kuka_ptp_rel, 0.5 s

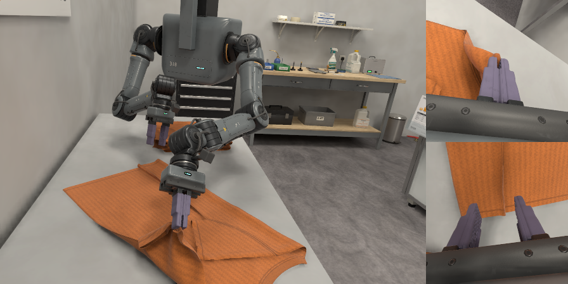R joints 26 4 -63 114 28 -114 142, 389 58 919, 30 5 -95, 93 -24 28, 49. L joints 45 24 -29 60 -2 -57 -106, 788 403 932, 70 37 -62, 66 -68 33, 3. Torso joints 408. Base. Camera 1303 700 1344, -85 -39 -35, -44 89 8

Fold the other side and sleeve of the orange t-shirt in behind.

R: PTP_REL {A1 0.04, A2 -0.12, A3 0.01, A4 -0.13, A5 0.00, A6 0.04, A7 0.00}
L: PTP_REL {A1 5.57, A2 -5.67, A3 -4.53, A4 -8.21, A5 0.50, A6 3.14, A7 -0.25}
L: GRIP(0.5)
SET_base({forward -5.2, left 4.5, turn_left 3.85})
